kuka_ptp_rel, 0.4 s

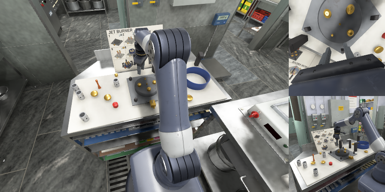R joints 0 43 61 2 74 127, 614 9 136, 3 4 -100, -80 60 0, 42. Torso joints 479. Base. Head -14 52. Camera 14 135 647, 60 -15 -79, -24 -97 0

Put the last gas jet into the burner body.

PTP_REL {A1 -5.61, A2 9.00, A3 -15.98, A4 2.93, A5 5.74, A6 -9.35}
